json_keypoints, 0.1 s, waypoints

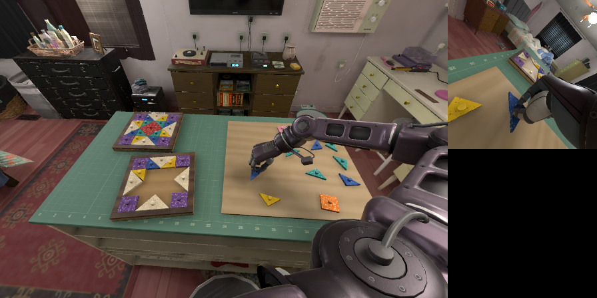R 368 -299 939, 7 7 -99, 38 92 9, 1, tips 13 29 105, 13 49 106, 5 37 61, -8 34 54, -18 33 49. Base. Head -28 48. Camera 114 -35 1422, 60 -31 -74, -47 -88 0
{"arm": {"points": [360.0, -307.4, 1058.0, 364.4, -308.6, 937.7, 372.6, -288.9, 939.7], "thumb": [12.9, 29.0, 104.5], "index": [13.3, 49.0, 105.5], "middle": [5.4, 37.1, 61.1], "ring": [-8.4, 34.1, 54.2], "little": [-17.6, 33.0, 48.9]}, "base": [0.0, 0.0, 0.000], "head": [-0.487, 0.836]}

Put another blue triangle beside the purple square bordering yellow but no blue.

{"arm": {"points": [383.5, -286.1, 1058.1, 390.1, -286.3, 937.9, 396.7, -267.0, 939.9], "thumb": [12.5, 31.4, 104.8], "index": [13.5, 47.3, 105.0], "middle": [5.3, 37.0, 61.3], "ring": [-8.5, 34.2, 54.5], "little": [-18.0, 33.0, 49.2]}, "base": [-0.2, 0.8, 0.000]}
